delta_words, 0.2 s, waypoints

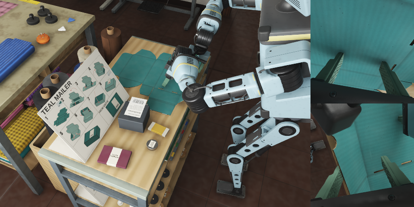R 202 1011 1154, -18 98 7, -92 -19 34, 71. L 62 1048 1098, -33 93 13, -37 0 -93, 70. Base. Camera 1895, 0 75 66, 100 0 0

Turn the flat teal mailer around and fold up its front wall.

R left 20 up 4 away 8 tipnear 3 tipright 8 close 1 L right 3 down 6 near 1 tipnear 1 cw 1 tipright 1 open 1 B500501500
